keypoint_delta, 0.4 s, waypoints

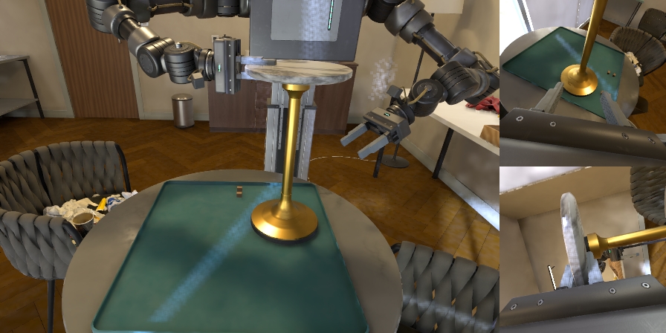R 46 105 663, 96 -1 -28, 1 100 0, 16. L 270 295 694, -81 55 -22, -27 0 96, 70. Base. Camera 1250, 1 46 89, 100 -2 0

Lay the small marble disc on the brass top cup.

R501509502498508500499477500 L500500503499499497501499497 B500500500
